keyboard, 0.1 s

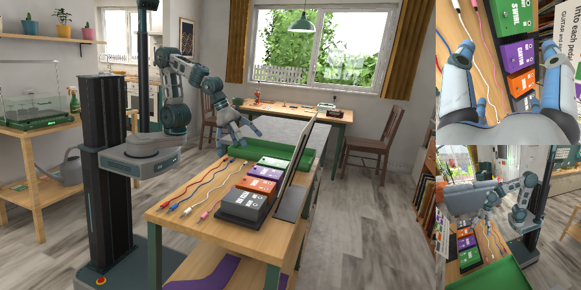R 110 347 1129, 48 86 -19, 10 -26 -96, 160, tips 0 -93 158, 93 0 158, 0 93 158, -93 0 158. Base. Camera 517, 2 31 95, 100 -6 0

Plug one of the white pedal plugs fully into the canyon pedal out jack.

> a1 f2 w29 i1 q9 j2
